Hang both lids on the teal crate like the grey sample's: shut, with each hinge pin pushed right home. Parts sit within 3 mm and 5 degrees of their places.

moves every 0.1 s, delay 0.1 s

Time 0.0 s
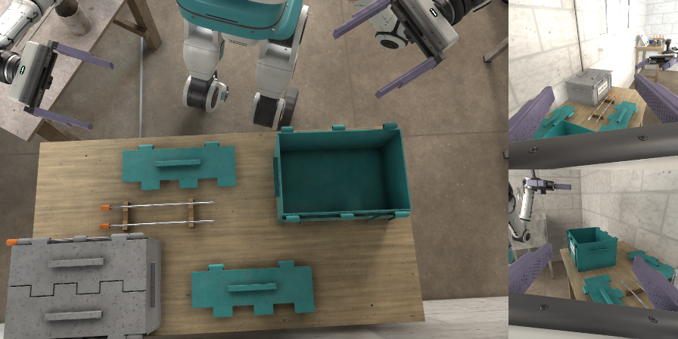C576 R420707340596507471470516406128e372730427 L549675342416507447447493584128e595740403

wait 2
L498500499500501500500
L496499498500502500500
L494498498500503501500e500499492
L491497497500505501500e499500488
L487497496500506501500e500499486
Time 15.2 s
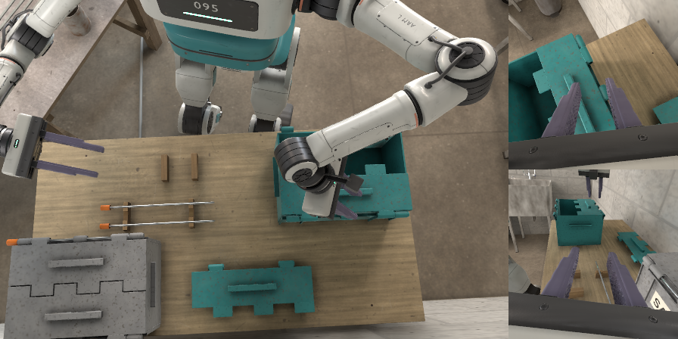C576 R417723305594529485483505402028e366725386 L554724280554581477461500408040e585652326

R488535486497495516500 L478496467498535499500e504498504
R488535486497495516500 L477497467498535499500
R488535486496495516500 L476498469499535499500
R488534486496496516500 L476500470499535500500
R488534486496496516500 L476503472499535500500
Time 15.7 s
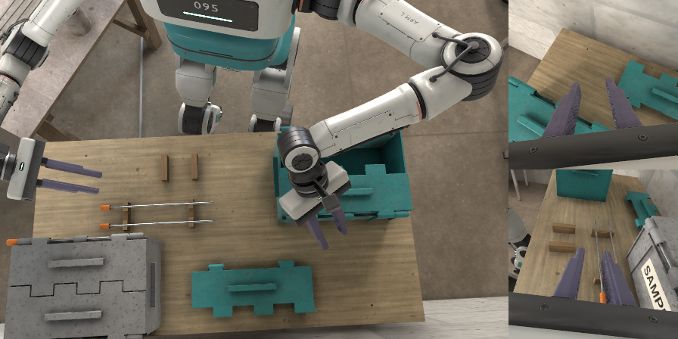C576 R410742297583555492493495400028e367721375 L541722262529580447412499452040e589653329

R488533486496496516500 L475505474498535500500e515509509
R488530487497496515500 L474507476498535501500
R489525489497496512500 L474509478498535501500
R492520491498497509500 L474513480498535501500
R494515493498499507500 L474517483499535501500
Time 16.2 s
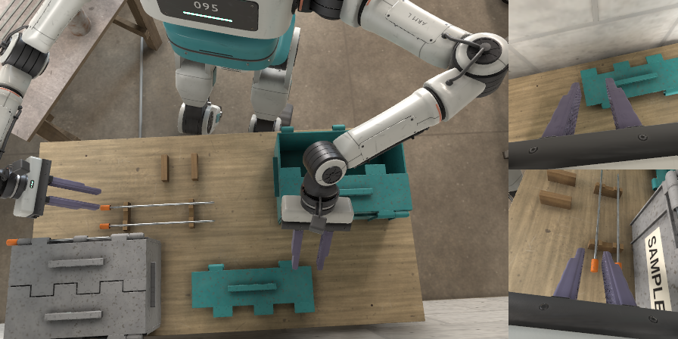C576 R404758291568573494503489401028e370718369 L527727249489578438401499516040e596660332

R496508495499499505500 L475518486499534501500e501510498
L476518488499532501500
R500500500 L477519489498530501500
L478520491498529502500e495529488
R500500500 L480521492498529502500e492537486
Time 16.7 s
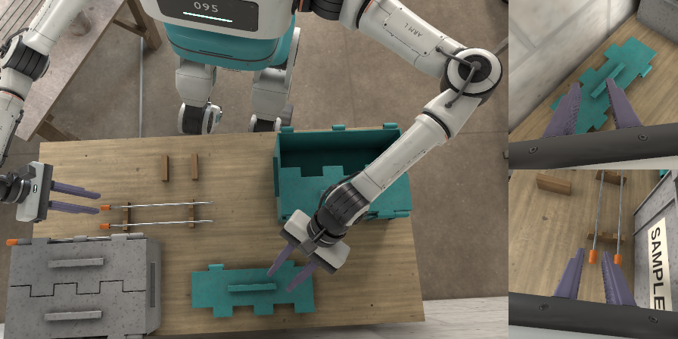C576 R403760290565576494505488401028e370717368 L514737243454576454428498569040e594669328

L481523493498531501500e486542483
L478523494498532501500e475541479
L479523495498531501500
L481521494498529501500
L485517495498524501500
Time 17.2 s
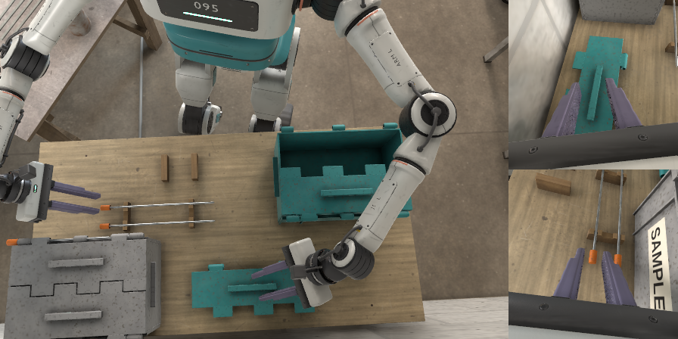C576 R403760290564576494505488401028e370717368 L503749239434574486477499597040e578688316

L489513497498518501500
L495508498498511500500
L499503498499504500500
hold
hold
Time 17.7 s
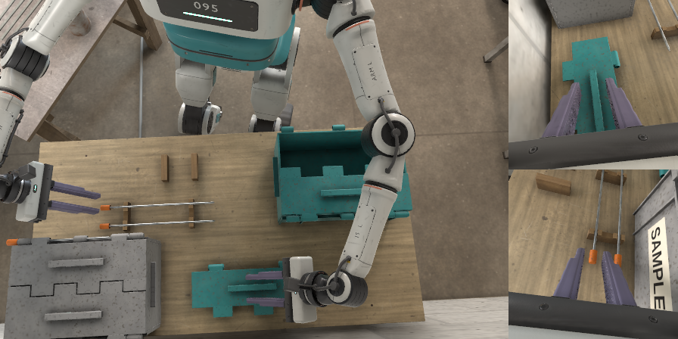C576 R403760290565576494505488401028e370717368 L499753239432573497496500600040e566692312

L500500500
hold
hold
R503507499499501500500 L497507499500500499506
R506514498 L494515499
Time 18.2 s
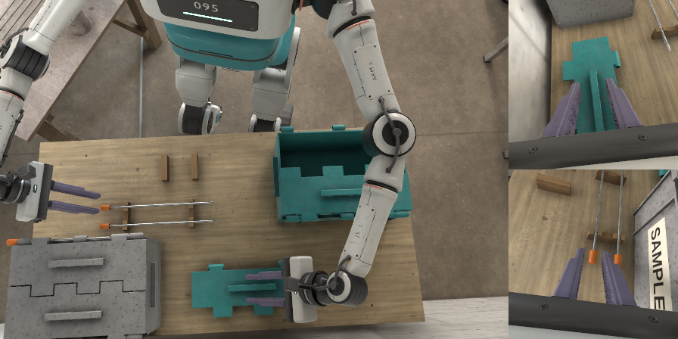C576 R404761290565576493504488401028e370718368 L499754239432573497495500600040e566692312

R507516498 L492519500
R506515498 L492518499500499500500
R505514499 L492516500
R504512499 L494513499
R503507499 L496507499
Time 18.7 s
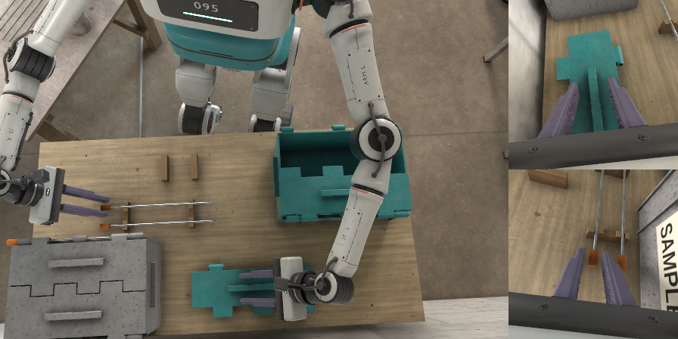C576 R407769289565576493504487401028e372721368 L495763238432573497495500600046e560697311

hold
L500500500
hold
R499500500500500500472 L501500500500500500460
L500500500500500500460
L500500500500500500460
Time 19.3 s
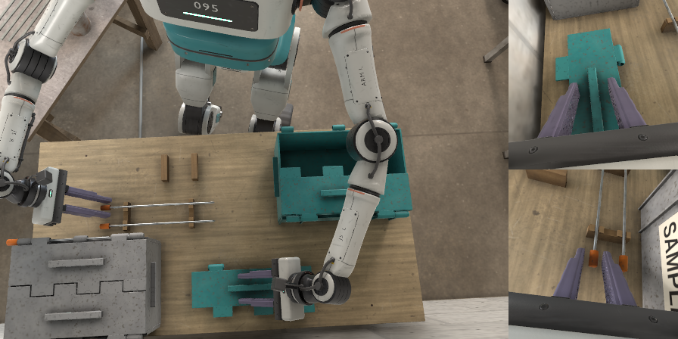C576 R407769288565576493504487401028e373721368 L494764238432574496495500600046e560697311

hold
L500500500500500500460
L500500500500500500479
hold
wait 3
R500495501 L500490500
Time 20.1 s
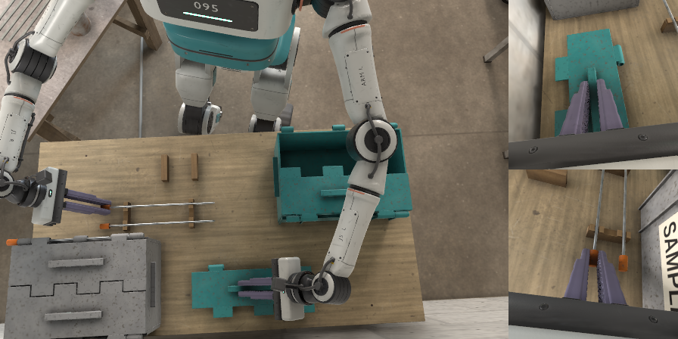C576 R407769288565576493504487401013e373721368 L494764238432574496495500600013e560697311

R501490501 L501478501
R501485502 L503464503
R502482503 L504455507
R504482507 L506450510
R507483511 L508449513
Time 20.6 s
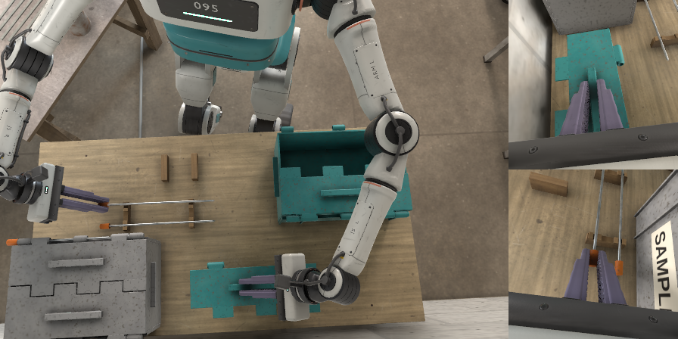C576 R408762290564576493504487401013e370719369 L496744241433574496494500600013e570688313

R512485517e495506514 L510449517e526474510
R516486521 L513452521e528476513
R518487524 L519464530e534483520
R518487525 L524477538
R519488525 L528490544
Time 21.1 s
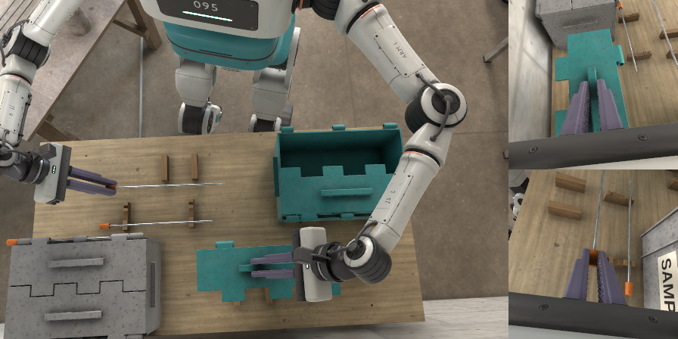C576 R416754302564576492504487401013e366722379 L505723255433574496494501600013e589677323

R518487524 L529496546
R518487525 L530500546
R518486524 L530501546
R518486524 L530501546501502500500
R518487525 L530501546
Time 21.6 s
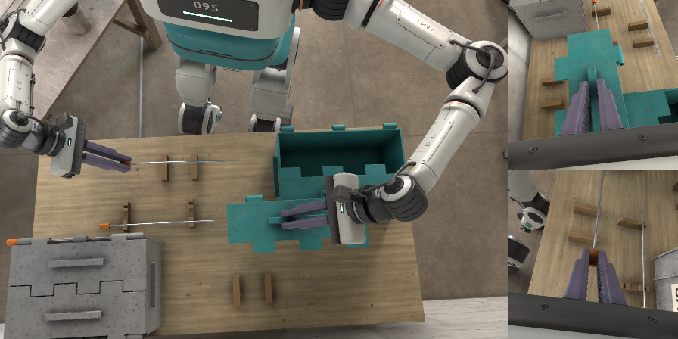C576 R427747315564576493504487401013e363722387 L522722280432574496495501600013e609678345

R517488524 L530501546
R517488522 L530500547
R515489519 L530500547
R512492516 L529501545e512504553
R508494512e500502501 L528505543e507506552
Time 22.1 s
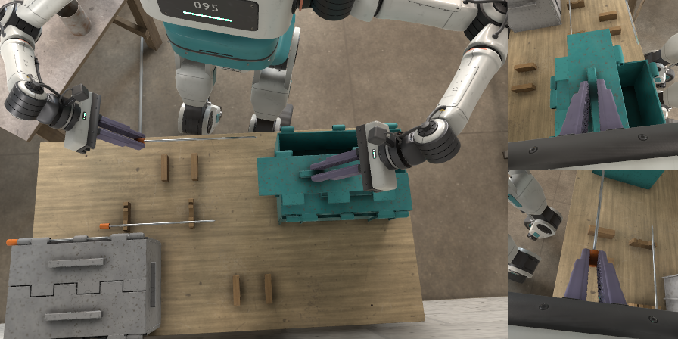C576 R435741326564576493504487401013e361721392 L538722306432574496495501600013e619680374

R506495508e501501502 L526509540e503506549
L520510530
R501500501 L513509519
L507506509
hold
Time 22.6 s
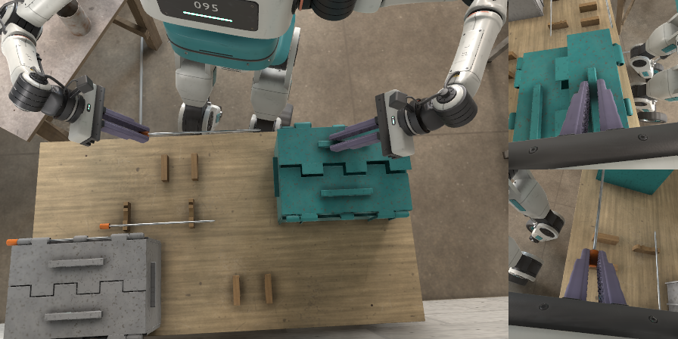C576 R437740328564576493504487401013e361721392 L547726320432573497496500600013e620681392

L500500500
hold
R501500500 L500500500
R505500500 L500505500
R510499501 L499510499
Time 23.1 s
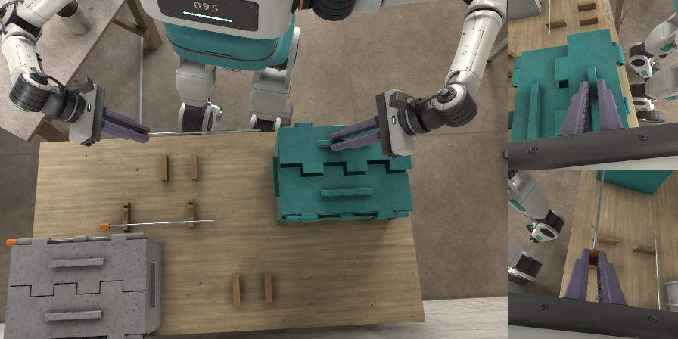C576 R438740329564576493504487401013e361722392 L547727320432574497496500600013e620681392

R512499501 L499511499
R513500500 L500510500
R513500500500500499500 L500510500
R511499500 L501509500
R506499500 L500507500499500499500
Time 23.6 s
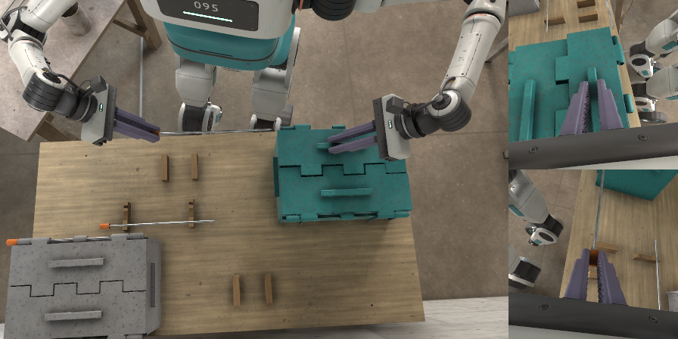C576 R444739329565576493504487401013e363723388 L547733320432574498496500600013e620681391

R502500500
hold
hold
R504500500500501500500 L500502500
R509500500 L500503500
R510500500 L500504500
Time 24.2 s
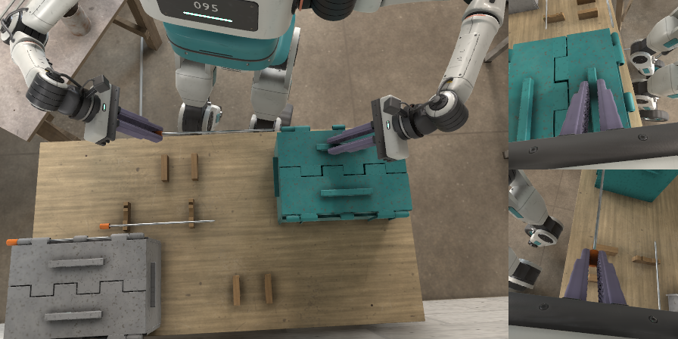C576 R446739329565576492503488401013e364724387 L547734320432574497496501600013e620681392

R508500500
R507500500
R508500500
R508500500
R507499500
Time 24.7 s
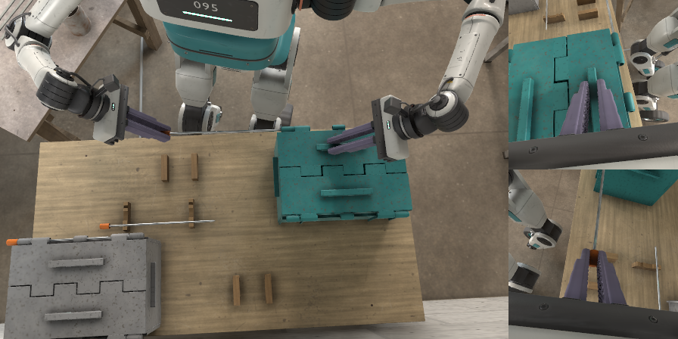C576 R450740329564576492503487401013e366725385 L547734320432573497496501600013e620681392

R508499500
R509500500
R507500500
hold
hold
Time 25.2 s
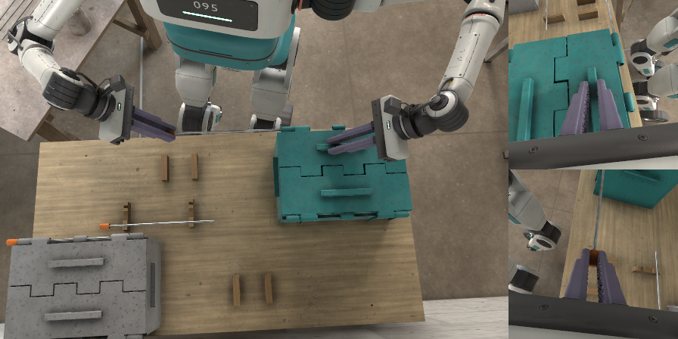C576 R453739329564576492503487401013e367726383 L547734320432573497496501600013e620681392

hold
R508500500
R514500500
R520500500
R525500501
